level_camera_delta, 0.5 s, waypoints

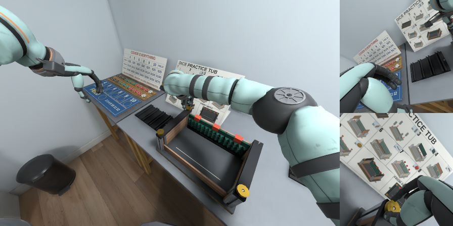R 77 368 448, 0 100 1, 73 -1 68, 10, tips 13 25 104, 16 58 106, 5 37 53. L -254 196 314, 0 100 0, -20 0 -98, 40, tips 13 -13 105, 20 -65 106, 6 -66 106. Base. Camera 517, -2 67 74, 100 3 0

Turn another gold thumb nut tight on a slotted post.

R502499496499501500504t500497500i501503500m500500500 L501499498500500500501t500500500i500500500 B500500500
